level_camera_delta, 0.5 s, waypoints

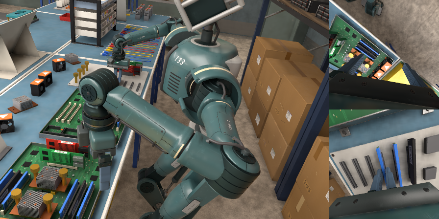R -176 649 1382, 0 100 -1, -100 0 9, 11. L -98 461 497, 0 100 0, 37 0 -93, 110. Base. Camera 679, 6 50 86, 99 -12 0

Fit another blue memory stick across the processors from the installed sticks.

R499492499500500500489 L500500500 B500500500
